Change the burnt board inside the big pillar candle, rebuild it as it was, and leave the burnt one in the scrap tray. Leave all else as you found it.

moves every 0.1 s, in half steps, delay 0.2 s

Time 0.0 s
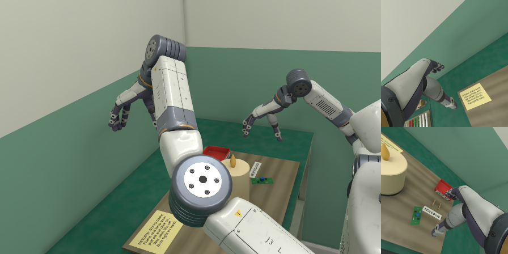C525 R555632503500600500409500541096t515488623i521606624m504606625r487607622l472604602e641635497 L463588441500600500591500459096t515512623i521394624m504394625r487393622l472396602e501581361

hold
Rm500498500
Ri498500500m500481499r500489501l500498501
Ri496500500m500456485r500458494l502476507
Ri495500500m502445462r502437467l506446496
Rm502458456r503449447l507439468
Ri498500500m502482468r502476456l504462454
Rr501496479l502488463
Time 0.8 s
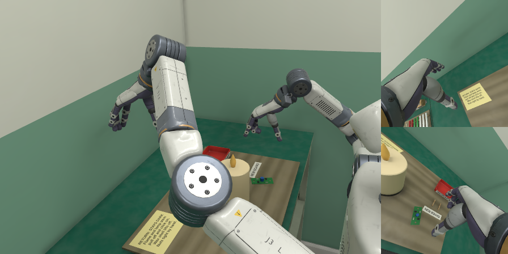C525 R555632503500600500409500541073t515488623i516605624m505548591r489543591l477550598e641635497 L463588441500600500591500459096t515512623i521394624m504394625r487393622l472396602e501581361

Rm500499494l501500486
Rm500500496r500501495l501500495
Rr500501496 Lt500501499i500498499
Rl500500497 Lt500508497i500491496m500495498r500498499
Rr500500499l500500499 Lt499515492i500484491m500490494r500492495l499495497
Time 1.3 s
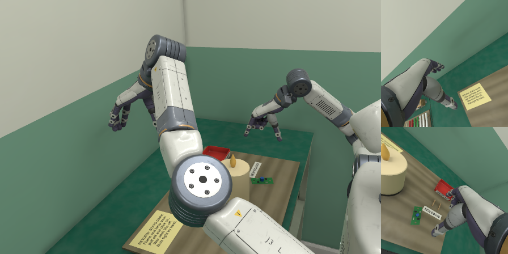C525 R555632503500600500409500541072t515488623i516605624m506544575r490540567l479539561e641635497 L463588441500600500591500459096t515512623i521394624m504394625r487393622l472396602e501581361

Lt501520487i500478485m500481487r500485490l499489492
Lt501517486m500481486r500483488l498482484
Lt499510491i500490490m500487490l499487487
Lt499504495i500495494m500493494r500492494
Lr500494495l499496495
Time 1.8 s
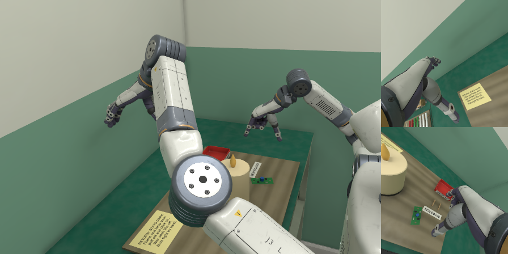C525 R555632503500600500409500541072t515488623i516605624m506544575r490540566l479539560e641635497 L463588441500600500591500459096t516535608i521373610m504372611r487375610l470380589e501581361

Lm500499499l499497496
E510507
Ll499497496 E534524
E562543
E577554
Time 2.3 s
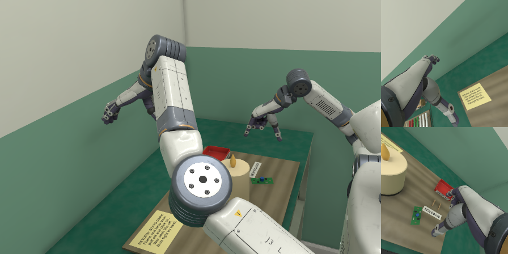C525 R555632503500600500409500541072t515488623i516605624m506544575r490540566l479539560e641635497 L463588441500600500591500459096t515536606i521370607m504370608r487369605l470378588e501581361

E570549
hold
hold
hold
hold
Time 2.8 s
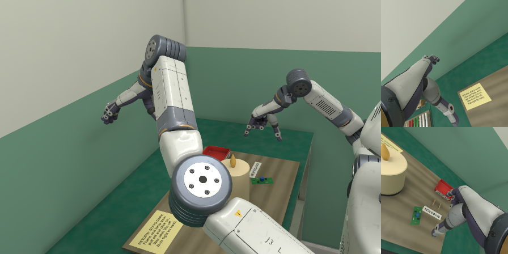C525 R555632503500600500409500541072t515488623i516605624m506544575r490540566l479539560e641635497 L463588441500600500591500459096t515536606i521370607m504370608r487369605l470377586e501581361

hold
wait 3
R500494500 L500494500
R500488500e500488500 L500488500e500488500
R500478500e500480500 L500478500e499478498
R500472500e500472500 L500472500e496470498
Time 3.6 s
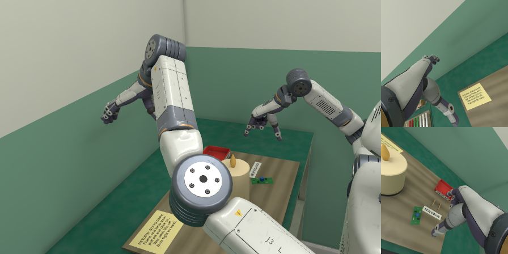C525 R555631503500600500409500541072t515488623i516605624m506544575r490540566l479539560e641634498 L463587441500600500591500459096t515536606i521370607m504370608r487369605l470377586e501581361

R500466500e500466500 L500466500e499466498
R500460500e500458500 L500458500e500458500
R500452500e500452500 L500452500e503452501
R500444500e499446503 L500444500e505448504
R500440500e499442503 L500442500e508446504
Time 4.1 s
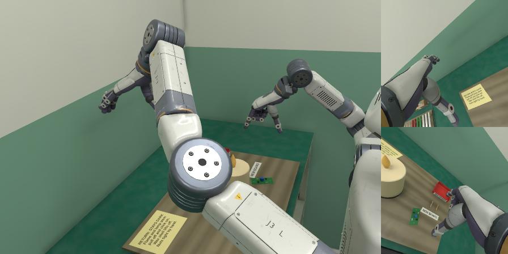C525 R555621503500600500409500541072t515488623i516605624m506544575r490540566l479539560e641625498 L463578441500600500591500459096t515536606i521370607m504370608r487369605l470377586e501571361

R500448500e500448500 L500446500e504450502
R500452500e500452500 L500452500e501452502
R500454500e500454500 L500454500e500454500
R500456500e500456500 L500458500e499456498
R500458500e500458500 L500458500e500458500
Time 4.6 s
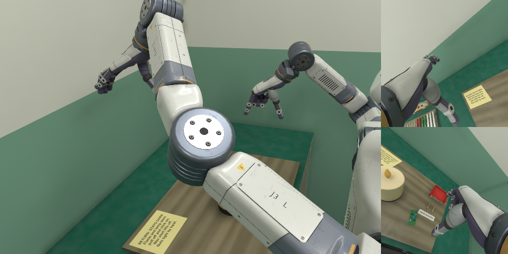C525 R555608503500600500409500541072t515488623i516605624m506544575r490540566l479539560e641612498 L463565441500600500591500459096t515536606i521370607m504370608r487369605l470377586e502559362

R500458500e500458500 L500458500e500458500
R500458500e500456500 L501456502e500456500
R500454500e500454500 L501454502e500454500
R500454500e500456500 L500456500e497456499
R500452500e500454500 L500454500e500454500
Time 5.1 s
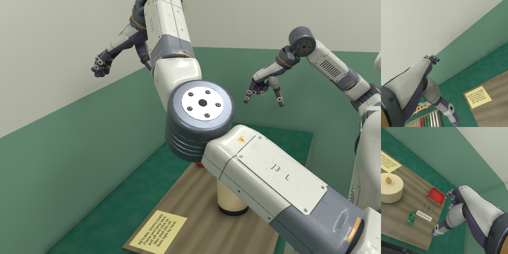C525 R555598503500600500409500541072t515488623i516605624m506544575r490540566l479539560e641601498 L463554441500600500591500459096t515536606i521370607m504370608r487369605l470377586e502548362

R500456500e500456500 L499456498e499456498
R500456500e500456500 L500454500e500454500
R500458500e500456500 L500456500e497456499
R500454500e500452500 L500452500e500452500
R500454500e500452500 L500454500e500454500
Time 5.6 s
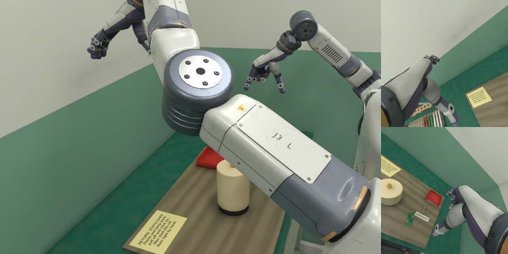C525 R555586503500600500409500541072t515488623i516605624m506544575r490540566l479539560e641590498 L463543441500600500591500459096t515536606i521370607m504370608r487369605l470377586e502537362

R500454500e500456500 L500456500e500456500
R500456500e500456500 L500458500e499456498
R500454500e500454500 L500454500e500454500
R500454500e500454500 L500454500e500454500
R500452500e500454500 L500452500e501454502
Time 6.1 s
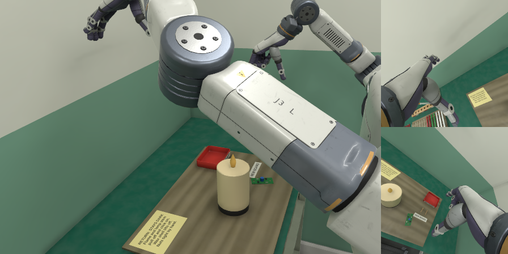C525 R555575503500600500409500541072t515488623i516605624m506544575r490540566l479539560e641579498 L463532441500600500591500459096t515536606i521370607m504370608r487369605l470377586e502526361

R500456500e500456500 L500456500e500456500
R500456500e500456500 L500454500e500454500
R500456500e500456500 L500456500e500454500
R500456500e500456500 L500456500e499456498
R500454500e500454500 L500456500e500456500
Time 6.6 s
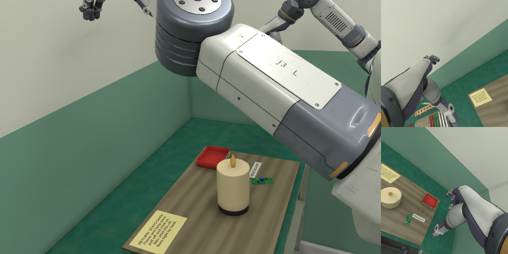C525 R555564503500600500409500541072t515488623i516605624m506544575r490540566l479539560e641568498 L463520441500600500591500459096t515536606i521370607m504370608r487369605l470377586e502514362

R500456500e500456500 L500456500e500456500
R500458500e500458500 L500458500e499456498
R500460500e500460500 L500458500e497458499
R500454500e500454500 L500454500e500454500
R500452500e500452500 L500452500e501454502
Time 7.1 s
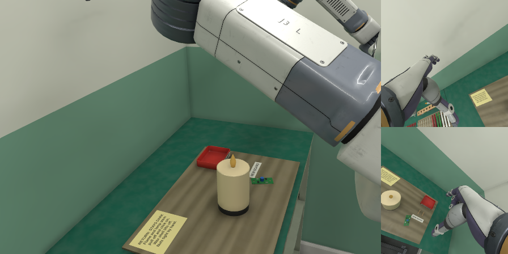C525 R555553503500600500409500541072t515488623i516605624m506544575r490540566l479539560e641557498 L463510441500600500591500459096t515536606i521370607m504370608r487369605l470377586e502504361

R500454500e500454500 L500456500e500456500
R500458500e500458500 L500458500e497458499
R500464500e501462497 L500462500e495460496
R500470500e501468497 L500468500e492464496
R500476500e501476497 L500478500e495472496
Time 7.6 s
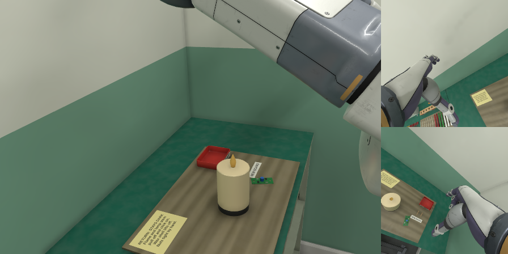C525 R555542503500600500409500541072t515488623i516605624m506544575r490540566l479539560e641546498 L463499441500600500591500459096t515536606i521370607m504370608r487369605l470377586e501493361

R500484500e500484500 L500484500e497482499
R500492500
hold
hold
hold
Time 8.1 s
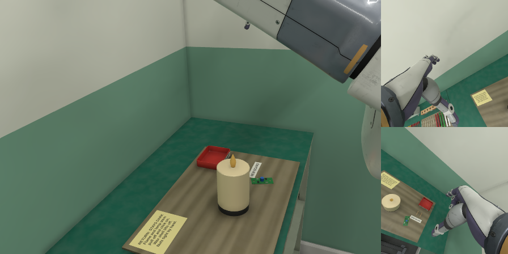C525 R555539503500600500409500541072t515488623i516605624m506544575r490540566l479539560e641543497 L463495441500600500591500459096t515536606i521370607m504370608r487369605l470377586e500489361

hold
B500498500
B500489500
B500474500
B500459500
B500448500
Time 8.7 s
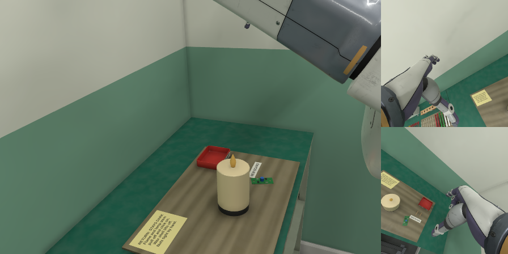C525 R556538505500600501409500541072t515488623i516605624m506544575r490540566l479539560e643543502 L464495443500600501591500459096t515536606i521370607m504370608r487369605l470377586e502489365

B500441500
B500437500
B499441500
B499449501
B500460501
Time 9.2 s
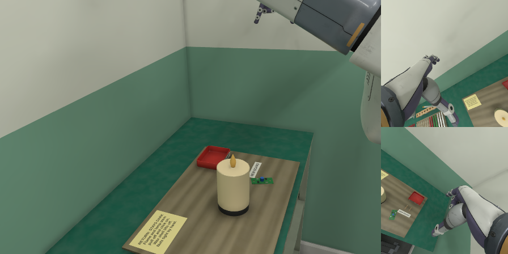C525 R570539536500600500409500541072t515488623i516605624m506544575r490540566l479539560e655543529 L478495474500600500591500459096t515536606i521370607m504370608r487369605l470377586e515489392

B500473500
hold
hold
hold
hold
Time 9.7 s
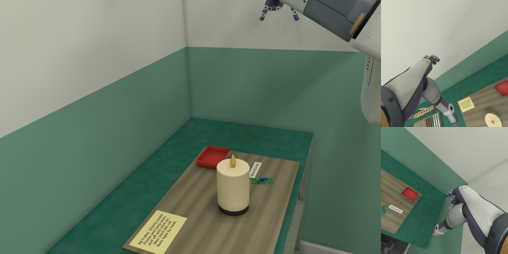C525 R575540547500600499409500541072t515488623i516605624m506544575r490540566l479539560e660543540 L483495485500600499591500459096t515536606i521370607m504370608r487369605l470377586e520489403

hold
hold
hold
hold
hold
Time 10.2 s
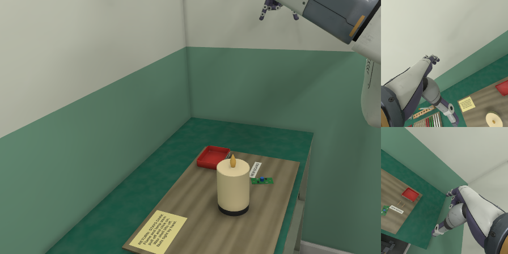C525 R574539546500600500409500541072t515488623i516605624m506544575r490540566l479539560e660543539 L483495484500600500591500459096t515536606i521370607m504370608r487369605l470377586e520489403

hold
hold
hold
R501504504
R497510502
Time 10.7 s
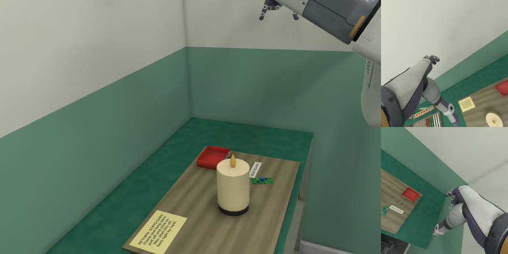C525 R574539545500600500409500541072t515488623i516605624m506544575r490540566l479539560e660543540 L482495483500600500591500459096t515536606i521370607m504370608r487369605l470377586e520489403

R493520500497500499500
R487530499496500498500e494520499
R483542499494500499500e489528498
R477552498494498499500e488536496
R472564494492498498500e487542494
